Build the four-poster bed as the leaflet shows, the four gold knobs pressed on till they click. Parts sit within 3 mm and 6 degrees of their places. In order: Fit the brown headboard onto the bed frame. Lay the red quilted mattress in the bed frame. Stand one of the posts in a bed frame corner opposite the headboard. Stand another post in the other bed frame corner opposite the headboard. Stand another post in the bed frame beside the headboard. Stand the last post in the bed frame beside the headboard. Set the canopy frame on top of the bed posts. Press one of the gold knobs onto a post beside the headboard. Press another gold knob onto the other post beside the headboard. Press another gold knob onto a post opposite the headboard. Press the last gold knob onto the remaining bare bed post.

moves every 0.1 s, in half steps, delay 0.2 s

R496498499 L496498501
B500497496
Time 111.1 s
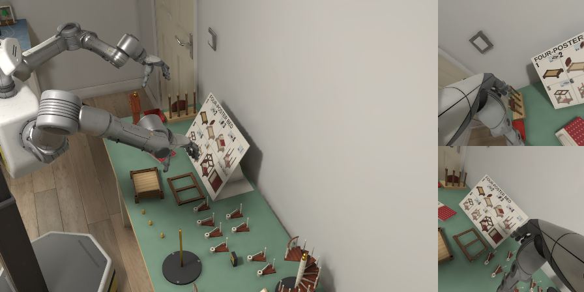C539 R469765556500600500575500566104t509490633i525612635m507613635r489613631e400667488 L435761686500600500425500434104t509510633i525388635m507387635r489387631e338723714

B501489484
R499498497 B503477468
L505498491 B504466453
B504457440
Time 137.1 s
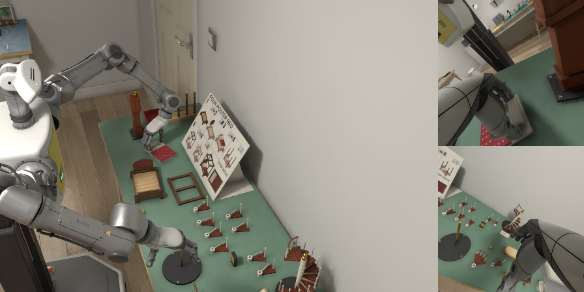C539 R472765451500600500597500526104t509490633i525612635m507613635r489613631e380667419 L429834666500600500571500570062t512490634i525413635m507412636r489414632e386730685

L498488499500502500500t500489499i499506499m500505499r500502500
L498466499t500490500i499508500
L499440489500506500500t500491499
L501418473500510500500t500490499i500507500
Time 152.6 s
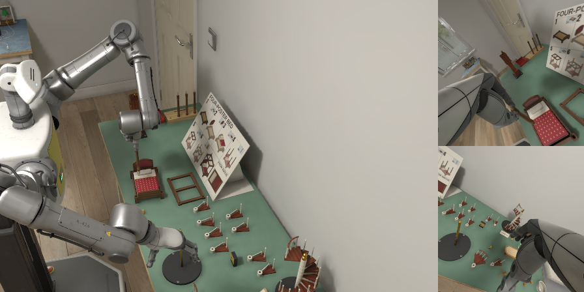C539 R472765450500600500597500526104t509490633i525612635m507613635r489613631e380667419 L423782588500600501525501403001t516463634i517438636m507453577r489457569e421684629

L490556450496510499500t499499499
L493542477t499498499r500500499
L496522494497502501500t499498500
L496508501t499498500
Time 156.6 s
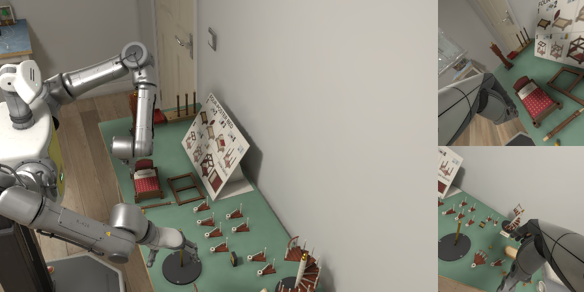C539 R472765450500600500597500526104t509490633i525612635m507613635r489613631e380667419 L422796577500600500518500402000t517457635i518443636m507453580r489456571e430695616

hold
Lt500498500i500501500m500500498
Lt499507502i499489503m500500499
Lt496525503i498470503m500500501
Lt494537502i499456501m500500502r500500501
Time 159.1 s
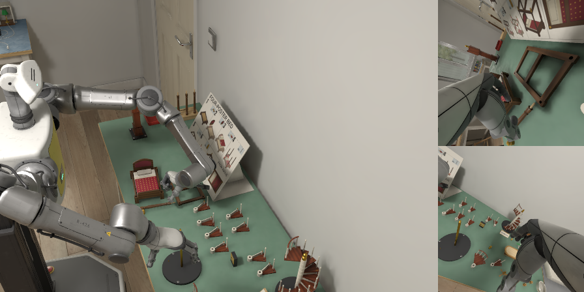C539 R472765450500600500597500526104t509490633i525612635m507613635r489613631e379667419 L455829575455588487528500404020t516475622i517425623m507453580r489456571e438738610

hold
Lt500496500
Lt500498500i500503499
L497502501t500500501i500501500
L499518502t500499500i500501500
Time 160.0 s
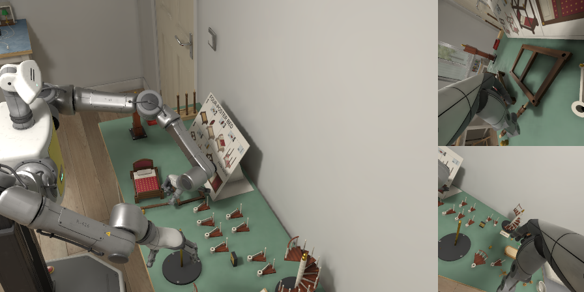C539 R472765450500600500597500526104t509490633i525612635m507613635r489613631e379667419 L456835575455588487528500404007t517467621i518433622m507453579r489456570e437742608

L497524501
L497512501
hold
hold
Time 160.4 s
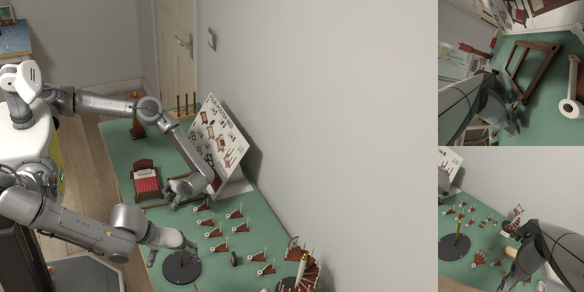C539 R472765450500600500597500526104t509490633i525612635m507613635r489613631e379667419 L456841575455588487528500404012t516469622i518429623m507453580r489456572e437747607

hold
L497502501499500502500
L495502503t500498500i500501501
Lt501495500i501504501
hold
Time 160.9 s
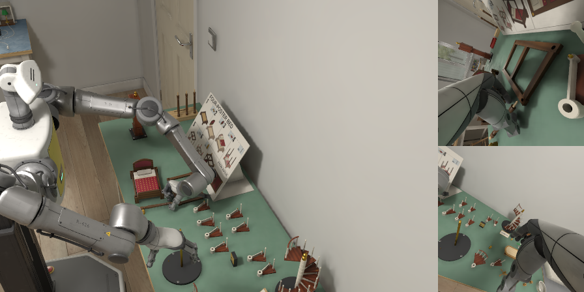C539 R472765450500600500597500526104t509490633i525612635m507613635r489613631e380667419 L456841575454588487528500404012t516469622i518430623m507453580r489456572e437747607

Lt501495500i501504501
L496502499t501495500i500505500
Lt501495500i500505500
Lt501495500i501505500
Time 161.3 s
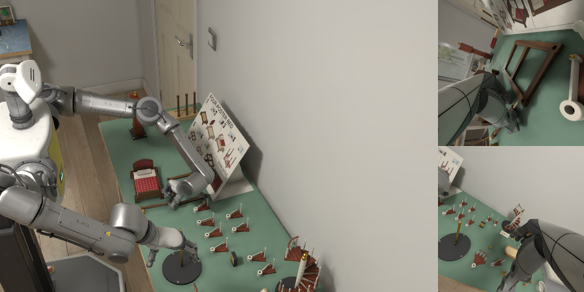C539 R472765450500600500597500526104t509490633i525612635m507613635r489613631e380667419 L456841576454588487528501404004t517463622i518433624m507453580r489456572e437747607

Lt501495500i501505500
Lt501495500
Lt500499499i500502499
Lt500496498i500505498m500500498r500500497
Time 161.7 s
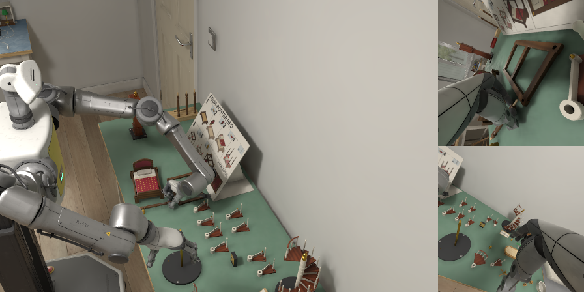C539 R472765450500600500597500526104t509490633i525612635m507613635r489613631e380667419 L456841575454588487528501404000t518459623i519435624m507453580r489456572e437747607

Lm500500496
Lr500500497
Lt500496499i501505499m500500497r500500497
Lt500496499m500500497r500500497
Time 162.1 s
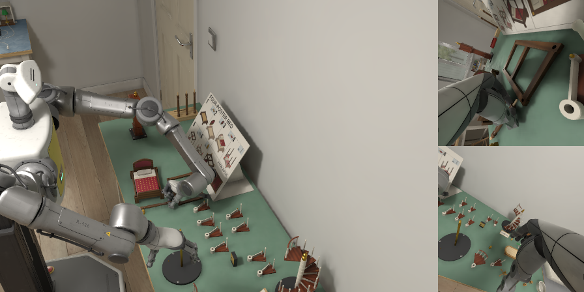C539 R472765450500600500597500526104t509490633i525612635m507613635r489613631e380667419 L456841575454588487528500404000t518458622i519435623m507453577r489456569e437747607

hold
Lm500500497r500500497
hold
L496494499501500492500m500499497r500499498
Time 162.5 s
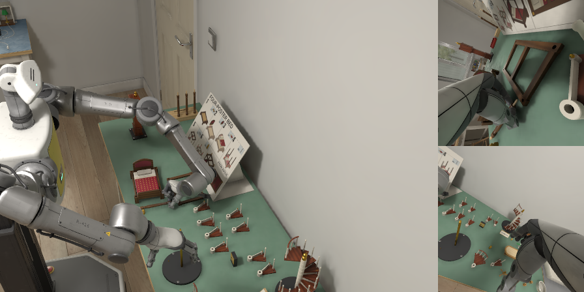C539 R472765450500600500597500526104t509490633i525612635m507613635r489613631e380667419 L456841575454588487528500404000t518458622i519435624m507453573r489456565e437747607

L494484498503500484500
L492470499506500475500i500503499r500499499
L487458500509500467500t500497499m500500501r500499500e505432510
L482454498510500465500i500502499m500500502r500500501e505424504
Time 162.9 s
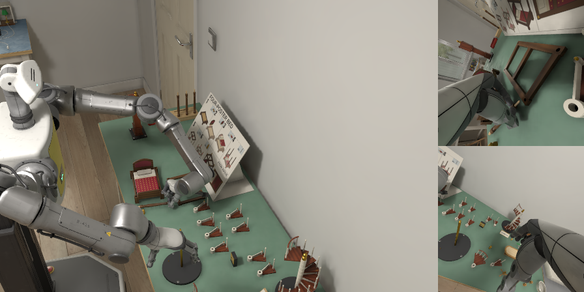C539 R472765450500600500597500526104t509490633i525612635m507613635r489613631e379667419 L455838575464593489528500404000t518457622i519438623m507452570r489455563e437741609

L480454497510498465500e501430498
L478456503511492468500m500500502e497440501
L477462513510484470500r500500501e496452505
L473468518511476474500e496466513
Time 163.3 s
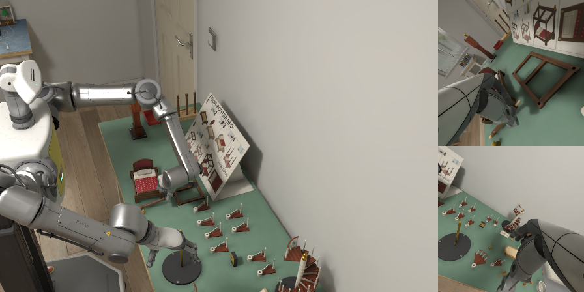C539 R472765450500600500597500526104t509490633i525612635m507613635r489613631e379667419 L453829575489599496530500405000t519456622i519438623m507452572r489455564e438726610

L471470522510472476500e496472511
L468474519512470479500e497474503
L466476518513470479500
L464476513513470481500
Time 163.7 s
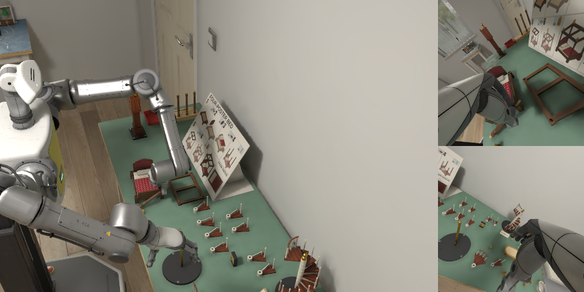C539 R472765451500600500597500526104t509490633i525612635m507613635r489613631e380666419 L448823579508600503547499412000t519456622i519438623m507452573r489455565e436718613

L465476509513470481500t500498499
L464478507515470482500t500498499
L463480504517470482500t500497499
L464480500518468483500t500498499
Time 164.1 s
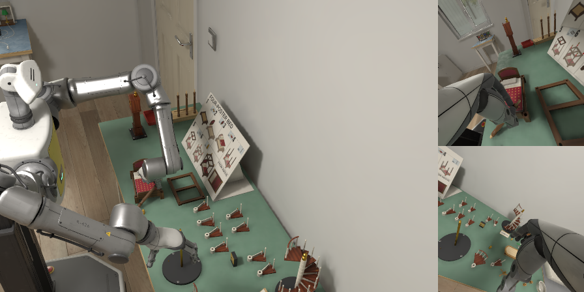C539 R472765450500600500597500526104t509490633i525612635m507613635r489613631e380667419 L441819582520597516565499424000t519456622i519438623m507452573r489455565e436713611

L465482499518468485500t500498499
L466482495519468487500t500498499
L469484492519470487500
L470486490519470487500
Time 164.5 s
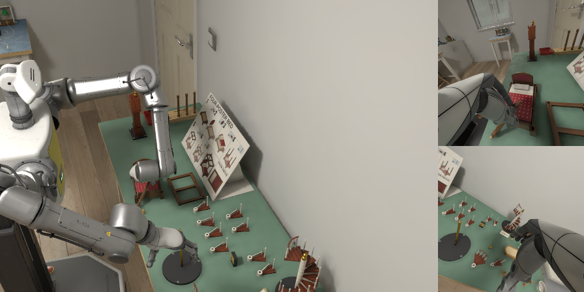C539 R472765450500600500597500526104t509490633i525612635m507613635r489613631e380666419 L434814582525590536582500443000t519456622i519438623m507452573r489455565e436712606

L470486488521468488500
L472488484520468490500
L475490481520468492500
L477492480522468493500
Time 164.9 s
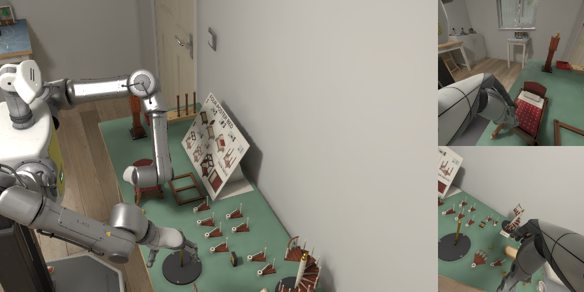C539 R472765450500600500597500526104t509490633i525612635m507613635r489613631e380666419 L429811580523582552592500460000t519456622i519438623m507452573r489455565e437713599

L481492481521468494500
L482492479520468496500
L484494478520466496500
L489496477520466496500
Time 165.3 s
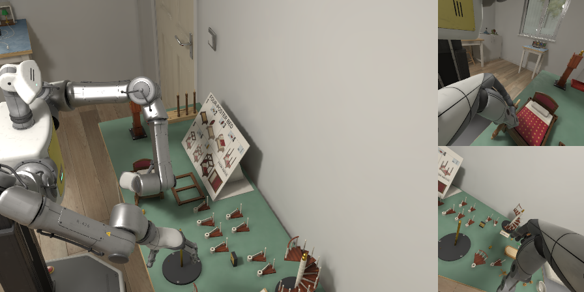C539 R472765450500600500597500526104t509490633i525612635m507613635r489613631e380666420 L424809576512572568598500483000t519456622i519438623m507452573r489455565e437717593

L493496477520468498500
L495492477519468500500
L497484478518466502500
L501470479518466502500t499498500
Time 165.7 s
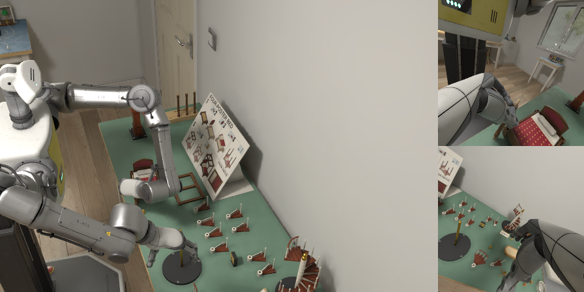C539 R472765450500600500597500526104t509490633i525612635m507613635r489613631e380666420 L422808571495561579600500507000t519456622i519438623m507452573r489455565e438722589

L502460482518466504500t499498500
L503456491516466503500t499498500
L504458501513464504500t499498499e501488523
L503470522508462503500t500497499i501503499e501486547
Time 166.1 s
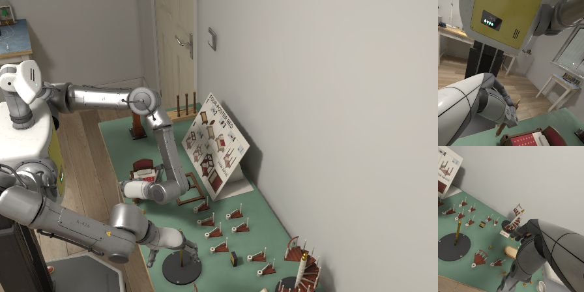C539 R472765450500600500597500526104t509490633i525612635m507613635r489613631e380666420 L422800567473550582595500531000t519456622i519438623m507452573r489455565e438723591

L499484540502462501500t499498499e501492572
L497500547500462500500t500497499
L498508544500466500500t499498499i500503499
L500510532499478502500t499498499
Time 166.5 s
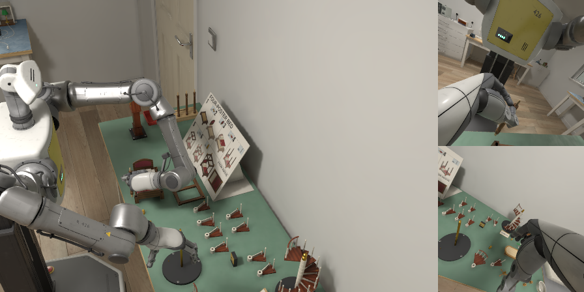C539 R472765450500600500597500526104t509490633i525612635m507613635r489613631e379666419 L422796573451547573583499556000t519456622i519438623m507452573r489455565e438720604

L502506520497490503500t499498499
L502502507497496503500t499498499
hold
hold
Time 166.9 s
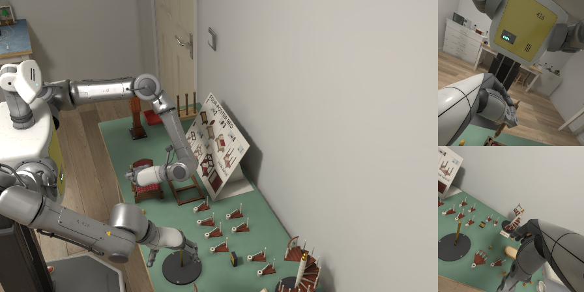C539 R472765450500600500597500526104t509490633i525612635m507613635r489613631e379667419 L422798577442547567576502565000t519456622i519438624m507452573r489455565e437722611

L497500503
hold
hold
L498498499
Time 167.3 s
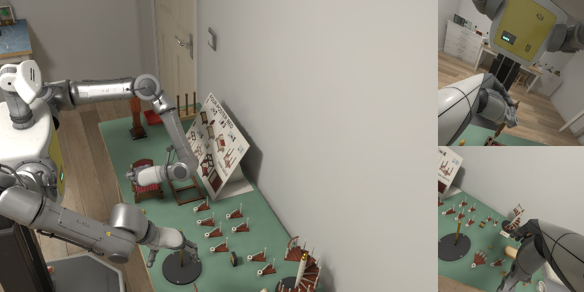C539 R472765450500600500597500526104t509490633i525612635m507613635r489613631e379667419 L422798577442547567576502565000t519456622i519438624m507452573r489455565e437722611

L500498500499500497500
L503496499
L503496499497500497500
L501498496
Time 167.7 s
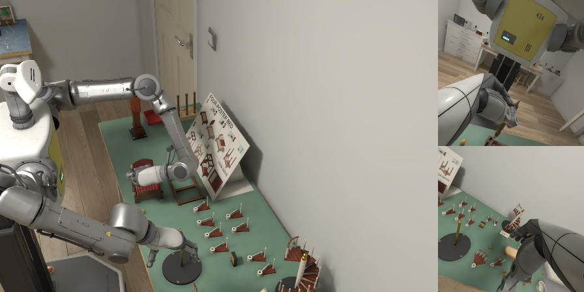C539 R472765450500600500597500526104t509490633i525612635m507613635r489613631e379667419 L423798577443548566576502565000t519456622i519438624m507452573r489455565e437722611

L501498498499500497500
L501498498499500497500
hold
L500500500
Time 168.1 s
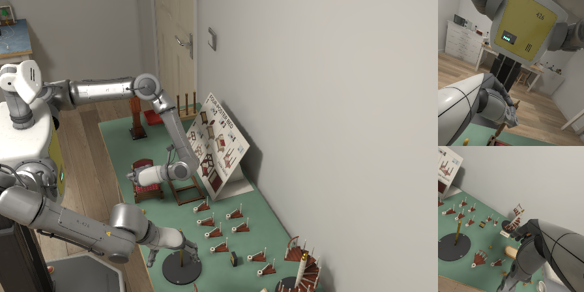C539 R472765450500600500597500526104t509490633i525612635m507613635r489613631e379667419 L424798576443550566576501565000t519456622i519438624m507452573r489455565e437722611

L497502501
L497502501
hold
L497500501
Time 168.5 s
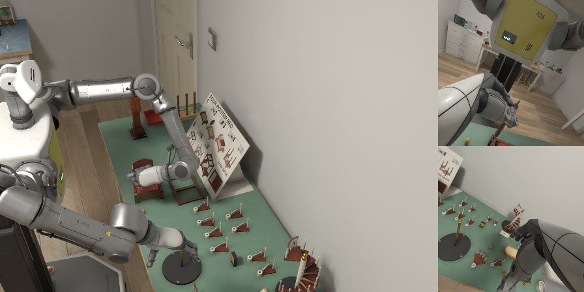C539 R472765450500600500597500526104t509490633i525612635m507613635r489613631e379667419 L424798576443550566576501565000t519456622i519438624m507452573r489455565e437722611

hold
Lt499497499
Lt499497499
Lt499498499
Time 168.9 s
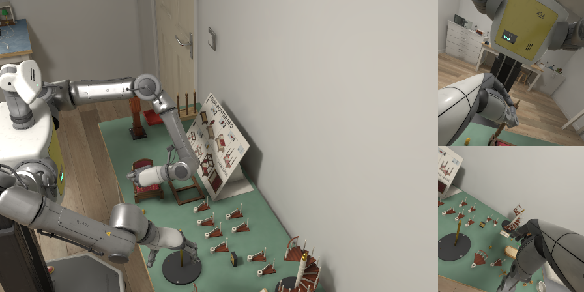C539 R472765450500600500597500526104t509490633i525612635m507613635r489613631e379667419 L424798576443550566576501565000t519456622i519438624m507452573r489455565e437722611

Lt499498499
L497500501498500499500t499498499
Lt499497499
L497502501t499497499
L497504501t499497499
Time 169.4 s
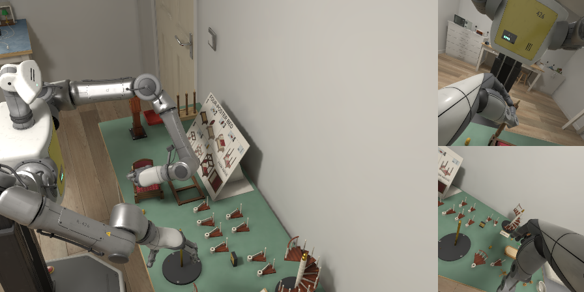C539 R472765450500600500597500526104t509490633i525612635m507613635r489613631e379667419 L424799576444550565576502565000t519456622i519438624m507452573r489455565e437722611

L497506501t499498499
L497508501t499498499
L497508501t499498499
L497506501t499497499
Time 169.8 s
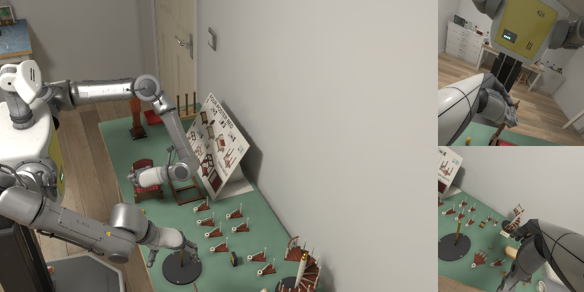C539 R472765450500600500597500526104t509490633i525612635m507613635r489613631e379667419 L424800576444550565576502565000t519456622i519438624m507452573r489455565e437723611

Lt499497499
Lt499498499
Lt499498499
Lt499498499
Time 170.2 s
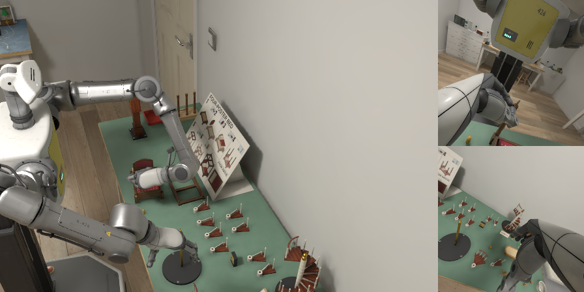C539 R472765450500600500597500526104t509490633i525612635m507613635r489613631e379667419 L424801576444550565576502565000t519456622i519438624m507452573r489455565e437724611

Lt499497499
L497500501t499497499
L497506501t499498499
L497512501t499498499
L497514501t499498499
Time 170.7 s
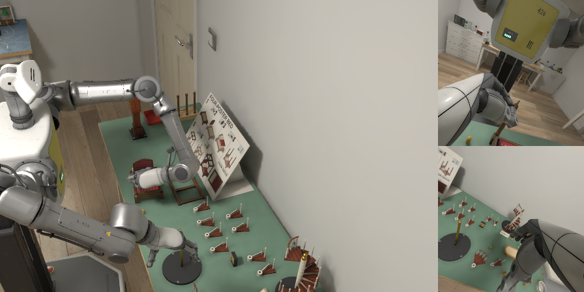C539 R472765450500600500597500526104t509490633i525612635m507613635r489613631e379667419 L424801576444550565576502565000t519456622i519438624m507452573r489455565e437725611

L497510501t499498499
L497506501t500499500i500501500
Lt500501500i500499500
hold
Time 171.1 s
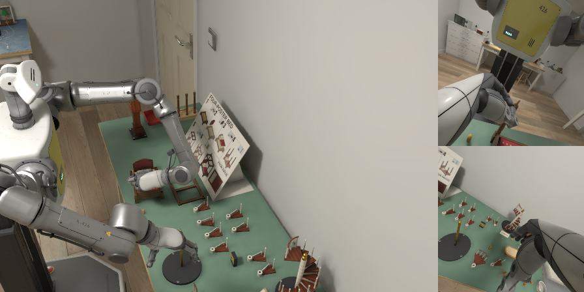C539 R472765450500600500597500526104t509490633i525612635m507613635r489613631e379667419 L424804576444550565576502565000t519456622i519438623m507452573r489455565e438726610

Lt499506500i500496500m500500502r500501502
Lt498509500i499493500r500501504
Lt498512500i498490500m500500502r500501505
Li499492500m500500502
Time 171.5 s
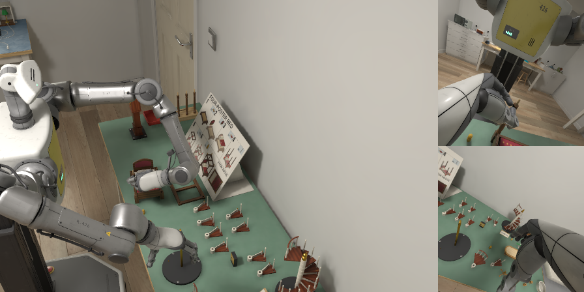C539 R472765450500600500597500526104t509490633i525612635m507613635r489613631e379667419 L424804576444550565576502565001t518461622i519434624m507452575r489456567e438727610

Lt499506500i499497500m500501505r500500502
Lr500500501
Li500501500r500500501
hold
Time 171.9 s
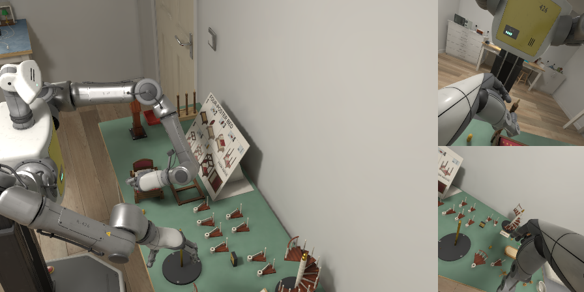C539 R472765450500600500597500526104t509490633i525612635m507613635r489613631e379667419 L424804576444550565576502565013t516470622i518427624m507453579r489456571e438727610

hold
hold
L497476501
L497456501
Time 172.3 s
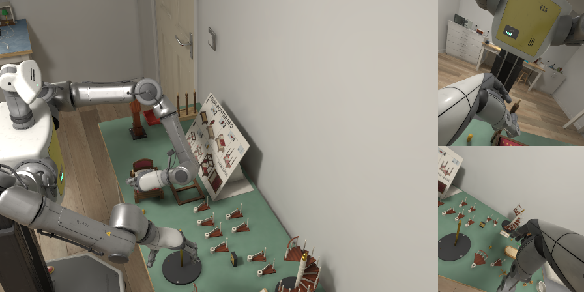C539 R472765450500600500597500526104t509490633i525612635m507613635r489613631e379667419 L424804576444550565576502565014t516471622i518428624m507453580r489456571e438727610

L497448501
L496456501
L497472501
hold
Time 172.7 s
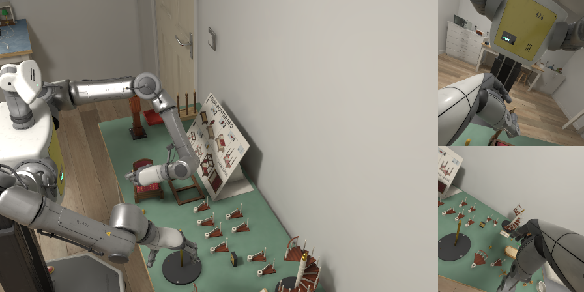C539 R472765450500600500597500526104t509490633i525612635m507613635r489613631e379667419 L424795576444551565576501565014t516471622i518428624m507453580r489456571e437720612

hold
hold
hold
Lt499503503i499496504
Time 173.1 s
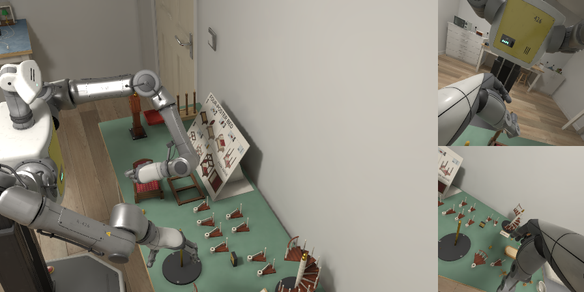C539 R472765450500600500597500526104t509490633i525612635m507613635r489613631e380667419 L424794576444550565576502565014t516471622i518428624m507453580r489456571e437719612

Lt497513510i498483511
Lt494528512i498469511
Lt494533507i500467505
Lt496526501i501479500
Li501490499
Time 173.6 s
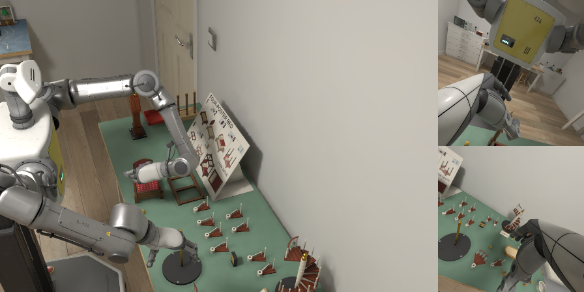C539 R472765450500600500597500526104t509490633i525612635m507613635r489613631e379667419 L424794576444550565576502565045t512490634i515403636m507453580r489456571e437719612

Lt499506499
hold
L498498506t501496501i500502501
L502496524497506497500t501492501i500504501
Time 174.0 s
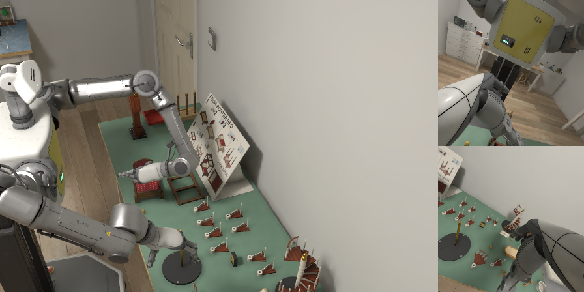C539 R472765450500600500597500526104t509490633i525612635m507613635r489613631e379667419 L424794576444550565576502565072t509510633i516389635m507453580r489456571e437719612

L507492547494512494500t502489501i500508501
L515488575489520490500t502490500i500510500
L519486593483526488500t502491500i500510500e483458545
L523486607480530489500t502491500i500509500
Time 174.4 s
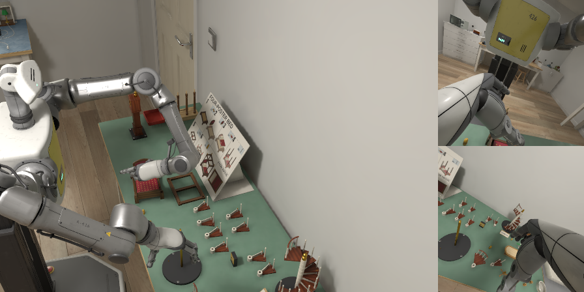C539 R472765450500600500597500526104t509490633i525612635m507613635r489613631e379667419 L426793582449554567580501560059t510500634i516396636m507453580r489456571e435715617

L522486609480530489500t502490500i500510500
L523486611480530489500t502490500i500510500
L523486613480530491500t502491500i500510500
L520488615479532493500t502491500i500510500
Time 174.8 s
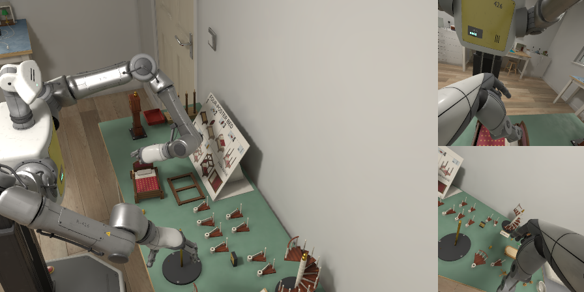C539 R472765450500600500597500526104t509490633i525612635m507613635r489613631e379667419 L431791604468567567591501542041t512489634i516409636m507453580r489456571e429706631

L518490614479532493500t501492500i500510500
L518492616479532493500t501493500i500511500e455472563
L518494616479530495500t501493500i500506500e454476560
L517496618480530497500t501496500i500504500
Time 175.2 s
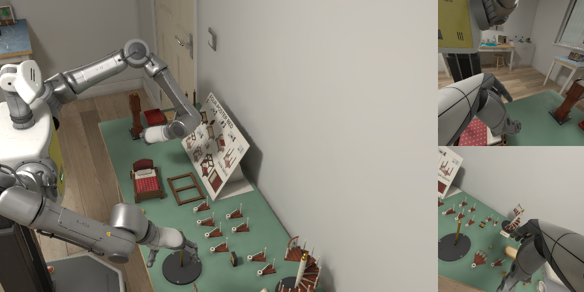C539 R472765450500600500597500526104t509490633i525612635m507613635r489613631e379667419 L437790630488580559598501519023t514477634i516423636m507453580r489456571e420700645

L517496618480532497500t500491498i501512497m500500499r500500499
L516498620477532499500t500500499i500503500m500499500r500501500
L517498618477530499500t500498500r500500501
L516500620478530501500t500492498i501507498m499500500r500500499
